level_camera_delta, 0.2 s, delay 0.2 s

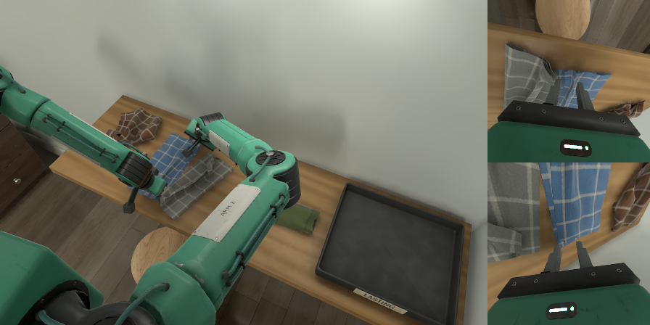R -160 887 750, -34 83 43, -82 -49 31, 31. L -280 890 555, -2 95 31, -90 -15 40, 31. Base. Camera 927, 0 80 60, 100 0 0

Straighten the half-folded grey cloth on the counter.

R526466478489501485503 L508468491495479488505 B500500500
